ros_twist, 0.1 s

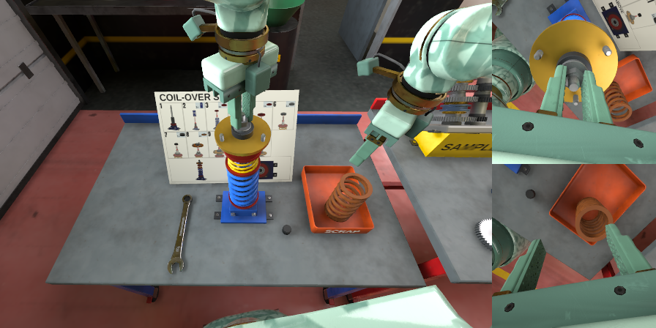R 394 -303 308, 9 7 -99, 64 -77 0, 70. L 455 -60 371, 2 1 -100, 54 -84 0, 19. Base. Head -10 53. Camera 149 -13 640, 59 -11 -80, -17 -98 0

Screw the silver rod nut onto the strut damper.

right_twist: {linear: {x: 0.000, y: 0.000, z: 0.000}, angular: {x: 0.00, y: 0.00, z: 0.00}}
right_gripper: {position: 0.070}
left_twist: {linear: {x: 0.000, y: 0.000, z: 0.000}, angular: {x: 0.00, y: 0.00, z: 0.00}}
left_gripper: {position: 0.000}
cmd_vel: {linear: {x: 0.000, y: 0.000}, angular: {z: 0.00}}
head: {pan: 0.00, tilt: 0.00}
